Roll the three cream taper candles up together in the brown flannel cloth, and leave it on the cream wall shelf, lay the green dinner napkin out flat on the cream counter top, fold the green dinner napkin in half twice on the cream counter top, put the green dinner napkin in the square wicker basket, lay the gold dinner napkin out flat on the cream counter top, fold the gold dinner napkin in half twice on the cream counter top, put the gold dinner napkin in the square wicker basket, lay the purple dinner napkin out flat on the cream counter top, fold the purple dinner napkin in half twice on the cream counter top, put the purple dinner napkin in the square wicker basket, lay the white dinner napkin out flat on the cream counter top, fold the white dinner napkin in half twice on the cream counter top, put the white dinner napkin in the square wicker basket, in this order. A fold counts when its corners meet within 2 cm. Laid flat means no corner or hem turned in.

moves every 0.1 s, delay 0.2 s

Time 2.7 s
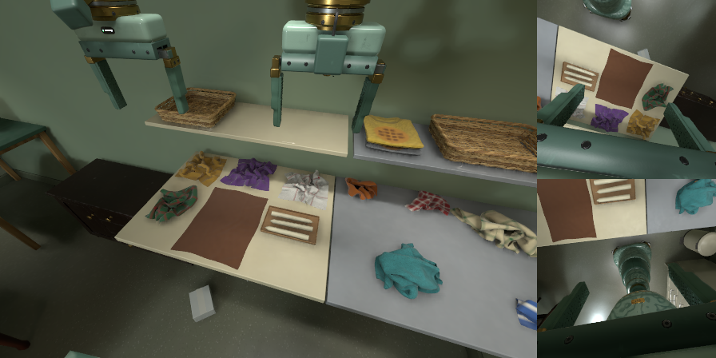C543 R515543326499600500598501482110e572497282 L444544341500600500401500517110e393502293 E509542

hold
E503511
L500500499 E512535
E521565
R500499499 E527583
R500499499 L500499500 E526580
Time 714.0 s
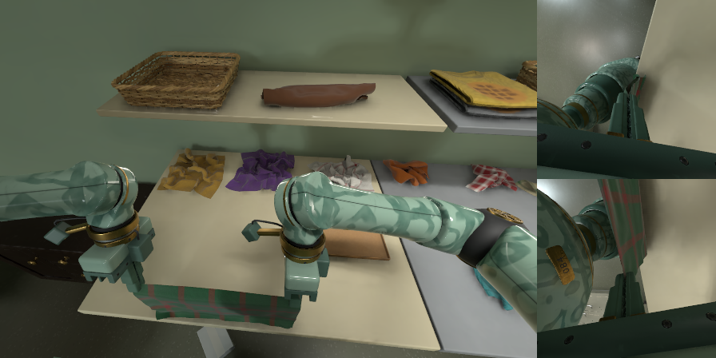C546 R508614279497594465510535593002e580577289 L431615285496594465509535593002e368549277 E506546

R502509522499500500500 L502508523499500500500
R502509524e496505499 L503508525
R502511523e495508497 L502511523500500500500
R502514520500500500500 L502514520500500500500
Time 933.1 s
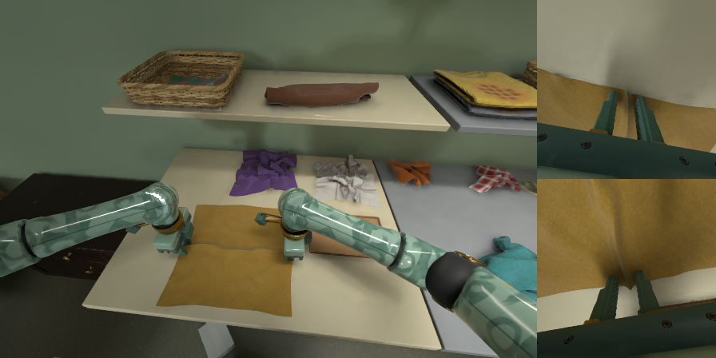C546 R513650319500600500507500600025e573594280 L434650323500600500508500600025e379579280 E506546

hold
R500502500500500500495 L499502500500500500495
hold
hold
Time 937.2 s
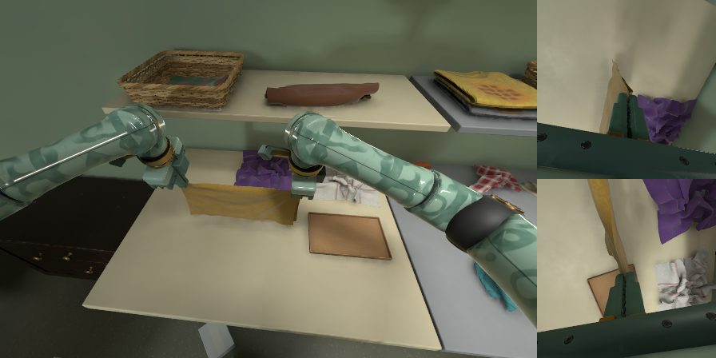C546 R517607340503596527511473596002e577573293 L439608348503596527510473596002e381564290 E506546

hold
hold
hold
hold
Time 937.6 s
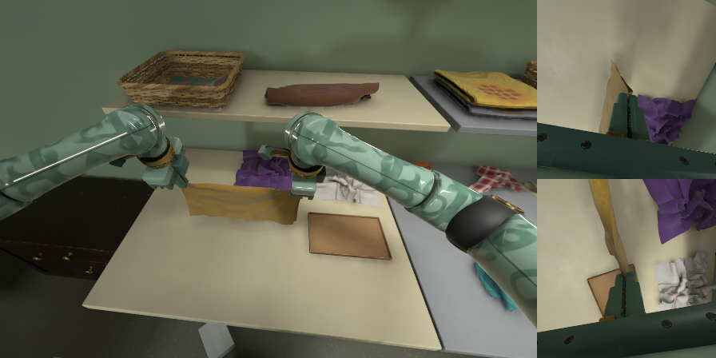C546 R517607340503596527511473596002e577573293 L439608347503596527510473596002e381564289 E506546

hold
hold
R501500503502500499500 L500500503502500500500
R501501506503500499500 L501501506503500499500
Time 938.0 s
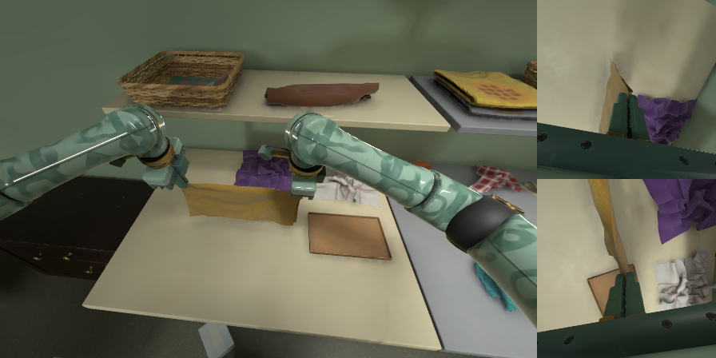C546 R517607340503596527511473596002e577573293 L439608347503596527510473596002e381564289 E506546

R501503509504500500500 L501502509504500499500
R501504510505500500500 L501503510505501500500
R501504509505500500500 L501504509505500500500
R500504507504500500500 L501505507504500499500
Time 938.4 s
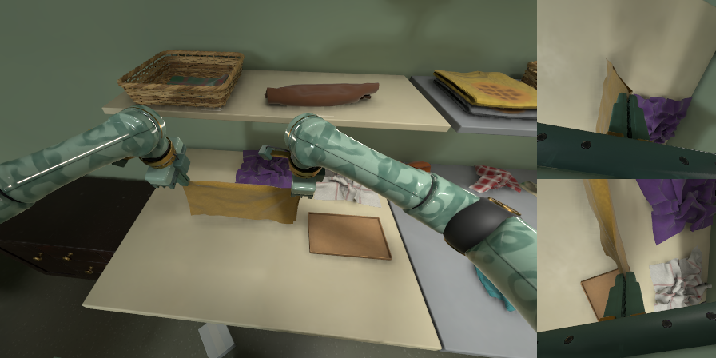C546 R517609343503595531511468594002e577574292 L439609351503595532510468594002e381565289 E506546

R500506504 L501506504
R500507501502500500500 L500506501502500500500
R500507499 L500507499
R500507498 L500508498
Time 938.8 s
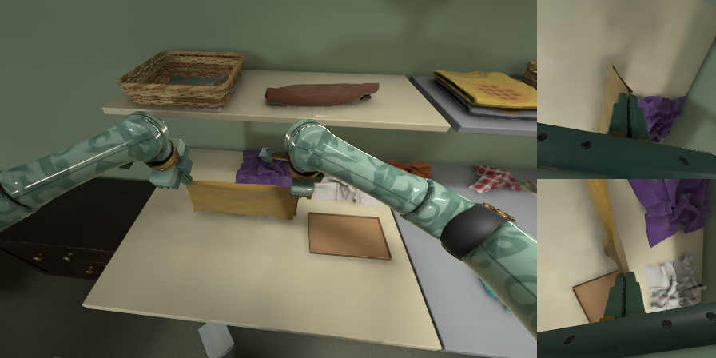C546 R518611346504593536511464593002e576576291 L440612353504593536510464593002e382568289 E506546

R500508497501500500500 L500508498501500500500
R500509496 L500508497
R499508490 L499508489
R498508482 L498508481
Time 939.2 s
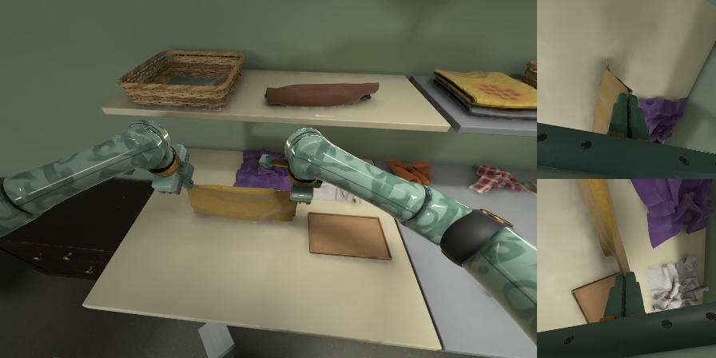C546 R517615345504593537511463592002e576578290 L439615353504593537511463592002e381569288 E506546

R498508474 L497508475
R498508471 L497509472
R498511473e504512492 L498511473
R498514478 L498514477500500500500
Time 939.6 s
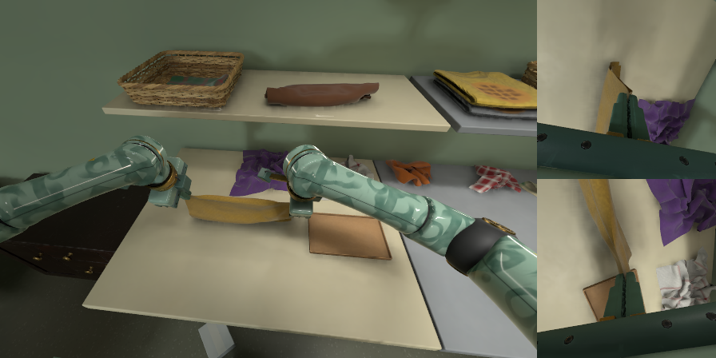C546 R517618337504593538511462592002e578581288 L438619344504593538511462592002e378570284 E506546

R498517481500500500500 L498517481
R498518482501500500500 L498518482501500500500
R498519481 L499519482
R498519482501500500500 L499519482501500500500
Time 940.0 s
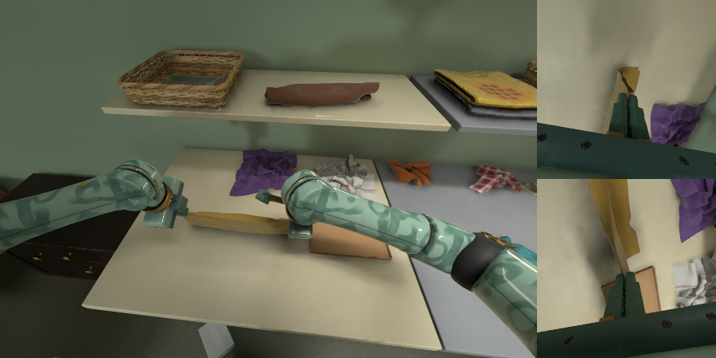C546 R516625327504592538511462592002e580586284 L437625335504592538510462592002e374570278 E506546

R498519482 L498520482
R499520482501500499500 L498521482501500499500
R499520482502500499500 L498521482502500499500
R498520482 L498520482502500500500
